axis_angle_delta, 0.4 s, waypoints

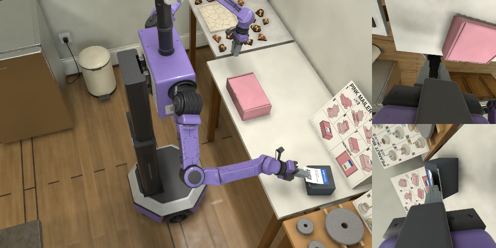R 533 -540 102, 87 -27 -42, -40 12 -91, 0. L 474 207 184, -25 -17 -95, 5 -99 16, 25. Base. Camera -203 -1156 1626, 16 56 -82, 96 -29 -1

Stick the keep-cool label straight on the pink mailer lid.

right position: -0.6 0.2 5.7; rotation: -0.41 -0.91 -0.02 2.2; gripper: 0.0
left position: -0.1 0.0 0.0; rotation: 0.24 -0.39 -0.89 0.2
base: 0.0 0.0 0.0
